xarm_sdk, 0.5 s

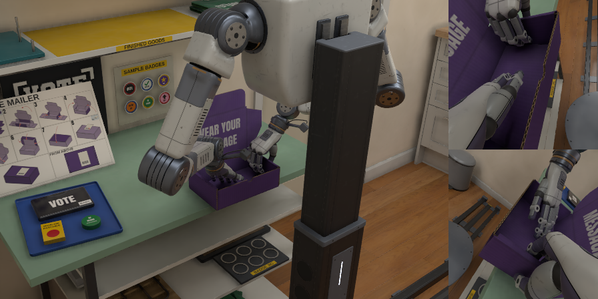R 288 -115 849, 0 0 -100, 3 100 0, 4, tips 16 39 122, 21 57 123, 5 58 122, -12 58 120, -27 62 109. L 246 74 831, -22 5 -97, -65 73 18, 29, tips 55 -104 74, 26 -143 96, 4 -153 102, -18 -145 98, -40 -123 85. Base. Camera -900 934 1766, 71 -53 -47, -59 -80 0
right.set_servo_cartesian([288.5, -114.7, 849.1, 179.8, -0.1, 178.3])
right.set_gripper_position(32)
right.move_thumb(16.1, 38.9, 121.6)
right.move_index(20.9, 57.2, 123.2)
right.move_middle(4.8, 57.9, 122.1)
right.move_ring(-12.2, 58.0, 119.9)
right.move_little(-27.0, 61.9, 109.2)
left.set_servo_cartesian([245.6, 74.4, 831.4, 169.3, -7.1, -136.9])
left.set_gripper_position(261)
left.move_thumb(55.4, -103.8, 74.1)
left.move_index(26.3, -143.4, 96.4)
left.move_middle(3.9, -153.1, 102.1)
left.move_ring(-17.6, -145.0, 97.5)
left.move_little(-39.7, -122.7, 85.2)
base.move(0.0, 0.0, 0.0)

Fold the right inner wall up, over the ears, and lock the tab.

right.set_servo_cartesian([290.6, -114.8, 837.3, 195.6, 0.0, 178.0])
right.set_gripper_position(0)
right.move_thumb(19.2, 64.6, 108.2)
right.move_index(20.6, 44.9, 118.5)
right.move_middle(4.9, 54.5, 121.5)
right.move_ring(-12.2, 56.7, 120.2)
right.move_little(-27.0, 60.0, 109.1)
left.set_servo_cartesian([239.4, 79.8, 820.6, 164.1, -7.7, -136.8])
left.set_gripper_position(129)
left.move_thumb(55.4, -103.7, 74.2)
left.move_middle(5.9, -132.1, 120.0)
left.move_ring(-17.6, -144.9, 97.7)
left.move_little(-39.5, -122.1, 85.5)
base.move(0.0, -0.1, 0.0)
